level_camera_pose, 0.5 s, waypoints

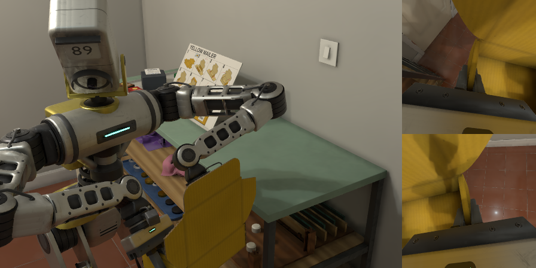R -83 686 774, 47 78 -42, -67 1 -74, 9. L 49 681 924, 48 76 -43, -67 0 -74, 10. Base. Camera 751, -1 41 91, 100 3 0
R479671443547578458433501426009 L512670481548576457433500426010 B500500500

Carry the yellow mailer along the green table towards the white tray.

R479672443547578459433501426008 L512670481547576456432499426008 B490502387
